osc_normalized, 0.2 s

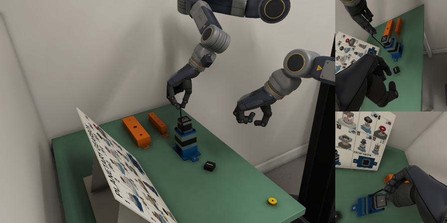R 492 -174 203, 4 3 -100, 84 -54 2, 0, tips 14 39 124, 24 53 125, 6 55 125, -11 43 57, -22 41 52. L 359 18 171, 0 0 -100, -58 82 0, 7, tips 17 -32 106, 18 -63 108, 7 -43 74, -10 -40 66, -21 -39 59. Base. Camera 845 539 607, -35 -81 -47, -90 44 -9

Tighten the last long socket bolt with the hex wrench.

[-0.005, 0.002, -0.002, 0.011, -0.006, -0.098, 1.00, 0.000, 0.000, 0.000, 0.000, 0.000, 0.000, 0.000, 0.000, 0.000, 0.000, 0.000, 0.000, 0.000, 0.000, 0.000, -0.002, -0.003, 0.001, 0.000, 0.000, 0.000, 0.86, 0.000, 0.000, 0.000, 0.000, 0.000, 0.000, 0.000, 0.000, 0.000, 0.000, 0.000, 0.000, 0.000, 0.000, 0.000, 0.000, 0.000, 0.000]
